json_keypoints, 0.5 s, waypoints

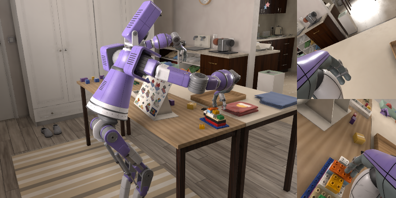R 513 -331 920, -2 -11 -99, 13 99 -11, 78, tips 15 1 124, 23 95 125, 5 95 126, -10 41 66. L 702 289 1114, 0 0 -100, -91 -41 0, 43, tips 15 -17 124, 24 -75 125, 6 -75 125, -10 -40 66. Base. Camera -704 -1502 1498, 49 82 -30, 85 -52 -3
{"right": {"points": [515.8, -318.1, 1038.9, 507.2, -379.8, 925.2, 519.5, -283.1, 914.1], "thumb": [15.3, 1.4, 124.2], "index": [23.4, 94.5, 125.4], "middle": [5.5, 94.5, 125.7], "ring": [-9.7, 40.5, 65.6]}, "left": {"points": [702.4, 289.3, 1234.4, 673.5, 276.0, 1114.5, 730.8, 302.1, 1114.3], "thumb": [15.1, -17.4, 124.1], "index": [23.7, -75.4, 125.1], "middle": [6.2, -75.5, 124.8], "ring": [-10.1, -40.4, 66.1]}, "base": [0.0, 0.0, 0.000]}

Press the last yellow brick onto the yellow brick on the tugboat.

{"right": {"points": [514.1, -316.9, 1046.9, 505.7, -377.7, 933.6, 517.6, -285.1, 922.1], "thumb": [15.3, 4.4, 124.2], "index": [23.4, 90.9, 125.3], "middle": [6.3, 90.9, 125.3], "ring": [-9.7, 39.9, 65.1]}, "left": {"points": [702.4, 288.8, 1233.8, 674.0, 276.1, 1113.7, 731.7, 302.5, 1114.0], "thumb": [15.2, -17.5, 124.1], "index": [23.6, -76.2, 125.0], "middle": [6.2, -76.2, 124.7], "ring": [-10.1, -40.5, 65.0]}, "base": [0.2, -0.2, 0.000]}
